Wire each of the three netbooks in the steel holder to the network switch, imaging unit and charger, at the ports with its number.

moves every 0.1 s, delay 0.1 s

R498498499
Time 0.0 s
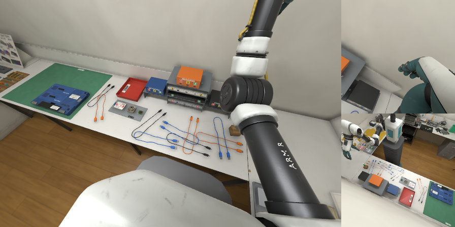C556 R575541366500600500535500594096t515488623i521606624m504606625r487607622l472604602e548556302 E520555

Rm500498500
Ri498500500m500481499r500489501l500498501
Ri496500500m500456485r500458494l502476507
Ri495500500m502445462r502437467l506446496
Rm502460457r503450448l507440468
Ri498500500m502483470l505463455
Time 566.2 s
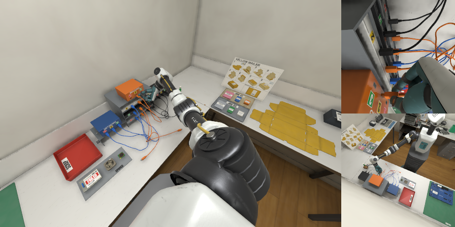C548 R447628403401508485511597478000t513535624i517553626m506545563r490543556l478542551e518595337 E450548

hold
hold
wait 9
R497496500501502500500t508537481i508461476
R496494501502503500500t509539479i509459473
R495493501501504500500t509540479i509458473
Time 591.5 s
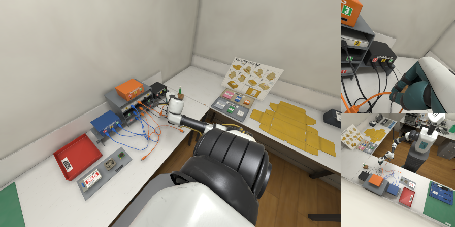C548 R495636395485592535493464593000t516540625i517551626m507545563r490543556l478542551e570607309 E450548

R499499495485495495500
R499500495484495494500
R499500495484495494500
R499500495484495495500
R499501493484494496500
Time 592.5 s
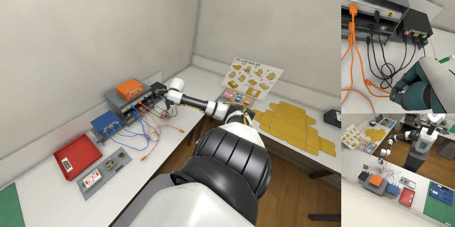C548 R496638387497598479470519593000t516540625i517551626m507545563r490543556l478542551e569591324 E450548

R499504489484491498500
R499504489485491499500
R500504488487491501500
R503503487490490503500
R504502486492490504500
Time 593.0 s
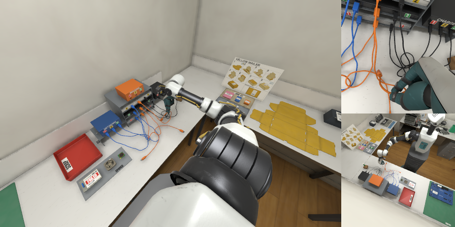C548 R496641380504589454456543579000t516540625i517551626m507545563r490543556l478542551e563594326 E450548

R504503486492490505500
R503504486491490505500
R503504487491490505500
R504504487493491505500
R505504487494492506500
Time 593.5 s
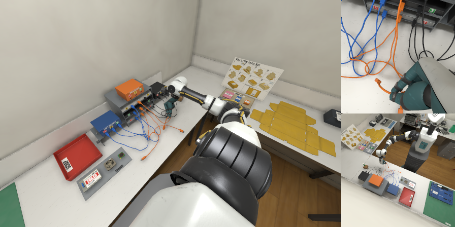C548 R498643373506581442439550562000t516540625i517551626m507545563r490543556l478542551e565591327 E450548

R505504487494493506500
R505504488494493506500
R503503492
hold
R499498499500500501500
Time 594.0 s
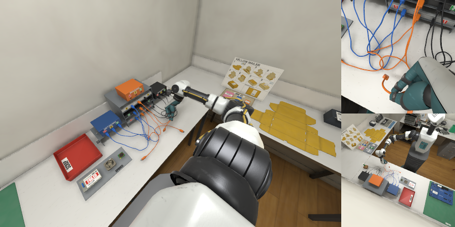C548 R501646367507576435428549549000t516540625i517551626m507545563r490543556l478542551e568588327 E450548

hold
R499498499500500500500
hold
hold
hold
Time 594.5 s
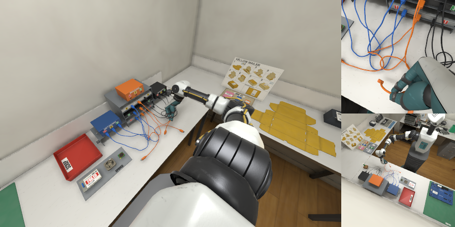C548 R501646367506576435428548549000t516540625i517551626m507545563r490543556l478542551e568588327 E450548

hold
R500499499
hold
R500498498
R500498498
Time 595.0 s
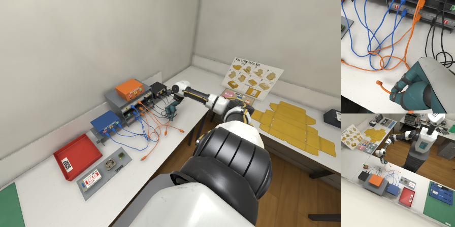C548 R501646367506576435428548549000t516540625i517551626m507545563r490543556l478542551e568588327 E450548

hold
hold
hold
R501506499499501504500
R502513499498502509500
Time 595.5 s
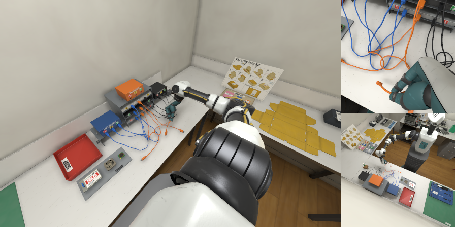C548 R501646367506576435428548549000t516540625i517551626m507545563r490543556l478542551e569587327 E450548

R504517499498503512500
R504517499498503513500
R504517499500503514500
R503517499503503516500
R503517499506503517500
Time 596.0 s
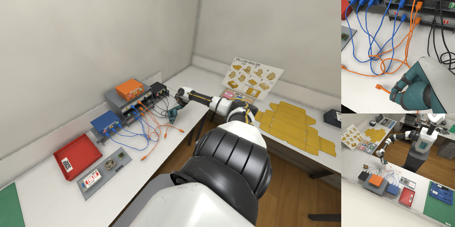C548 R502654367489573433421535551000t516540625i517551626m507545563r490543556l478542551e571587325 E450548

R503517500507503517500
R505516501508503516500
R506516502510502516500
R506517503511502516500
R506517503512503516500
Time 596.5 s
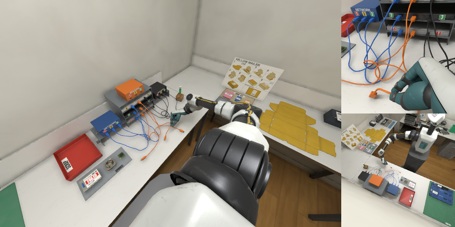C548 R503664368464574444418504557000t516540625i517551626m507545563r490543556l478542551e574588321 E450548

R506515503512504512500
R507514504512504508500
R507513504511504507500
R507514505512505507500
R507515505512507505500
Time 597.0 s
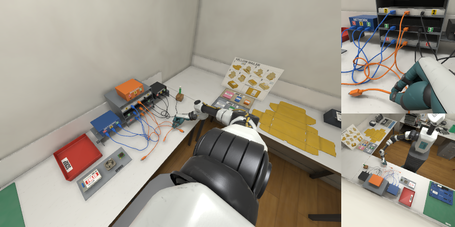C548 R506672371446575462424476560000t516540625i517551626m507545563r490543556l478542551e573595318 E450548

R507516506512508502500
R505511504508506500500
hold
hold
R499498499
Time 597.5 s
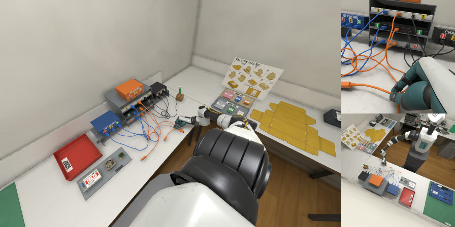C548 R509679375439577480431463563000t516540625i517551626m507545563r490543556l478542551e572599315 E450548

hold
hold
Rt500512496i501489496m500500501r500500501l500499501
Rt500500498i499501499m500499505r500498504l501498503
Rt499488499i498514500m500500506r500498508l500499505
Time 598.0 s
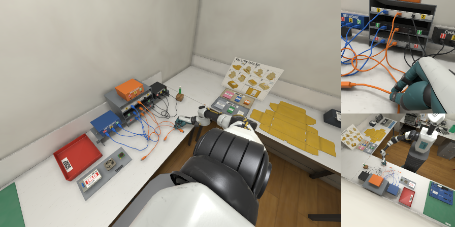C548 R509679375440577479431463562000t515540625i517551626m507545563r490543556l478542551e572599315 E450548

R499498499t500484500i498518500m500499508r500498508l501498506
Rt500484500i498517499m500499507
Rt500492500i499508500m500499504l501499503
Rt500498500i500502500m500500502r500500501
Rl500500501
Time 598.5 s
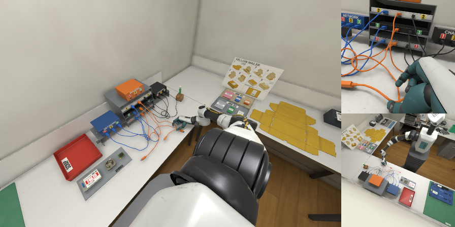C548 R509679374440577479431463562018t515524624i515570625m507543574r490540565l479539558e572599315 E450548

R499497499
R499496499
R499491499
R499484499
R498479498499498499500
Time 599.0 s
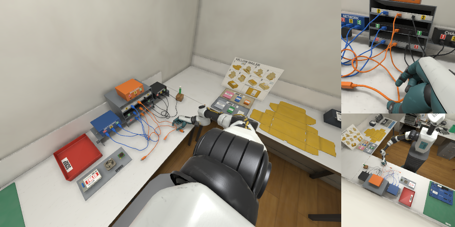C548 R509678374440577479431463562018t515524625i515570625m507543574r490540566l478539559e573598315 E450548

R495479496497495498500
R489481493494492497500
R483484490491489496500
R480488488490489494500
R481494487491489492500
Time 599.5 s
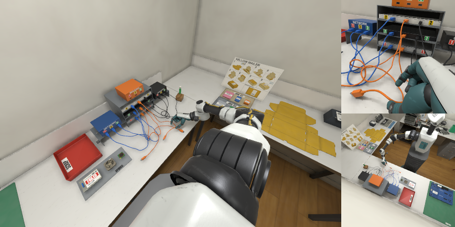C548 R505668371447577465422472556018t515524625i515570625m507543574r490540566l478539559e575591319 E450548

R483501486491490490500
R485507488492491489500
R488510490493493489500
R490508492494495491500
R493507493496497493500
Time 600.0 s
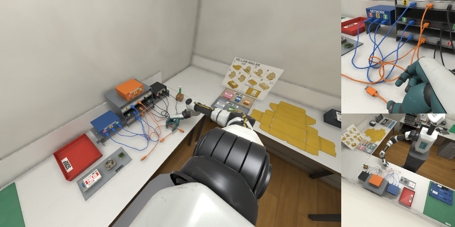C548 R498671364467578447411494546018t515524625i515570625m507543574r490540566l478539559e568599318 E450548

R496507495498498496500
R498506496499499498500
hold
hold
hold
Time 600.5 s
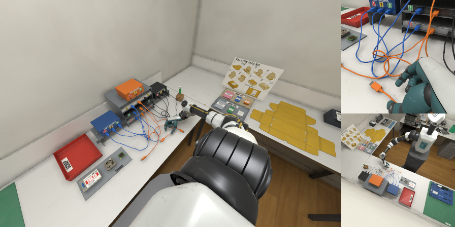C548 R497674363472577443410500544018t515524625i515570625m507543574r490540566l478539559e566602317 E450548

hold
R498499498501501500500
R495503494501506500500
R491506488500512499500
R488508484500515500500
R487507484500516500500
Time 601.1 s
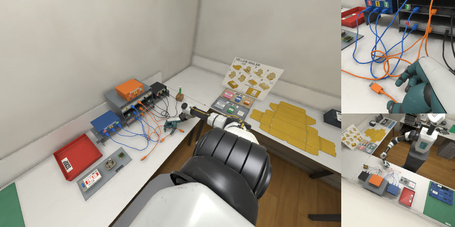C548 R495676360468578446414500551018t515524625i515570625m507543574r490540566l478539559e569602315 E450548

R487508484500516500500
R487508484500514500500
R488509486500509500500
R489509488
R492508493
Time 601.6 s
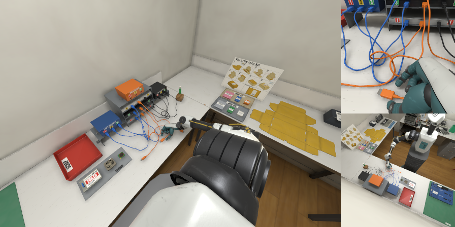C548 R488681353456578455429500571018t515524625i515570625m507543574r490540566l478539559e573607304 E450548

R495507496
hold
hold
hold
Rt499505500i500495500
R499500499500500500500
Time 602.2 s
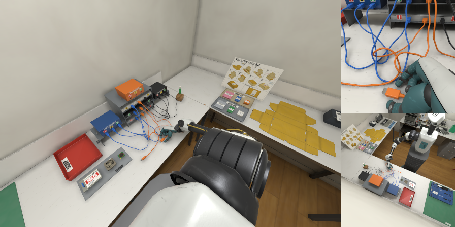C548 R487683352456578455429500571017t516524625i515570625m507543574r490540566l478539559e572609303 E450548

Rt499506500i500495500
Rt499506500i500495500
Ri500495500
R500500499t499506500i501494500
Rt499506500i501494500
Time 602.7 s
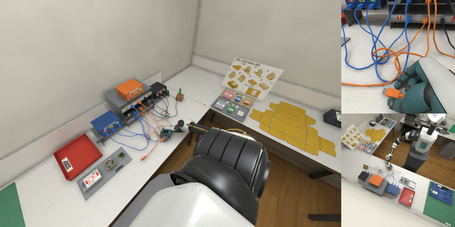C548 R487683352455578455429500571007t516531625i515563626m507543574r490540566l478539559e572609303 E450548

Rt499503499i500498499
Rt499507497i501493497m500500499
Rt499512495i501488495m500500497r500500497l501501498
Rt499516495i502485495
Rm500500497r500500497l501501497
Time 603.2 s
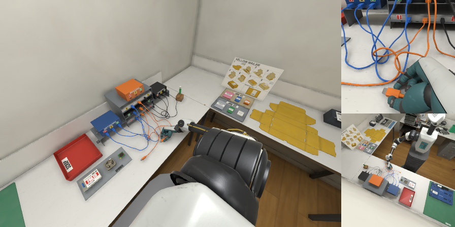C548 R487683352455578455429500571004t517533624i516560625m507544573r490540565l478539559e572609303 E450548

R499498500t500515495m500500497r500500497
R499495499m500500497l500500498
R499494499t500513496i502488496m500500497r500500497l500500498
Rt500508498i501492498m500500497l500500498
Rt500506498i501493498m500500497r500501497l500501498
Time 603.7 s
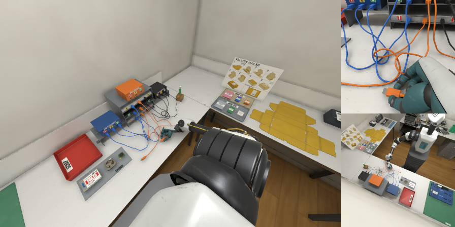C548 R487682352456578455429500571003t516534624i515561625m507544568r490540560l479540554e573608303 E450548

Rm500500497
Rm500501498
Ri501493498r500501499
hold
R498499501
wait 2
